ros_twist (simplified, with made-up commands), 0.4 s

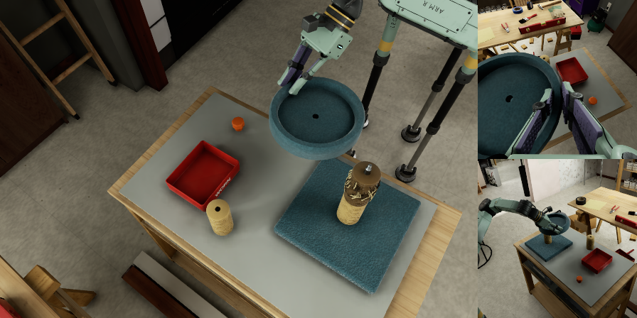R 658 -318 327, 56 -39 -73, -58 -81 -1, 16. Camera 1209 -169 922, -46 -26 -85, -38 92 -8

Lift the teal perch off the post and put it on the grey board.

twist: {linear: {x: -0.072, y: -0.100, z: -0.198}, angular: {x: 0.03, y: -0.01, z: -0.23}}
gripper: {position: 0.000}
